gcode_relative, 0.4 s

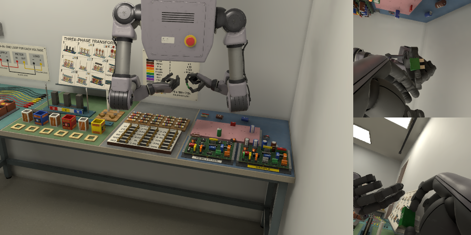R 345 -42 214, 1 87 -50, 35 46 81, 13, tips 15 26 108, 22 64 110, 5 44 64, -12 42 57, -27 39 52. L 332 32 265, 66 -46 59, 28 88 38, 20, tips 15 -30 125, 22 -65 125, 5 -64 125, -11 -40 66, -27 -38 60. Base. Camera -1428 -64 844, 91 4 -42, 6 -100 3

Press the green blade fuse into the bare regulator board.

T1 G91 G1 X12.4 Y26.3 Z25.2 A6.7 B-14.7 C-5.8 S0.0
T2 G91 G1 X-0.2 Y1.6 Z1.4 A-8.9 B9.8 C-2.5 S19.9
